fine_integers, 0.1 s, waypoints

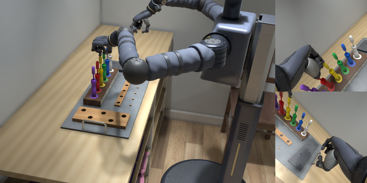R 538 -186 228, 0 0 -100, 92 40 0, 11, tips 17 28 106, 18 66 108, 6 44 74, -10 40 66, -21 39 59. L 600 155 219, 31 -15 -94, -93 16 -33, 0, tips 21 -44 81, 17 -48 125, 6 -43 75, -10 -40 66, -22 -39 59. Base. Camera -101 1437 854, 32 -81 -50, -92 -39 5
53823,-18633,22797,-17141,-26290,-12,1132,1728,2833,10637,1782,6553,10783,637,4376,7438,-958,4026,6554,-2127,3916,5934,60022,15482,21889,-18945,22754,-4796,0,2059,-4361,8051,1710,-4825,12464,580,-4350,7478,-1019,-3999,6598,-2220,-3886,5946,0,0,0

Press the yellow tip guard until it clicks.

53964,-18667,22734,-17136,-26279,-6,1139,1733,2776,10626,1782,6551,10777,637,4381,7453,-965,4027,6507,-2071,3904,5878,59905,15476,20688,-18980,22787,-4720,0,2055,-4370,8052,1668,-4802,12480,578,-4349,7468,-1022,-4000,6588,-2215,-3887,5937,-17,0,-1
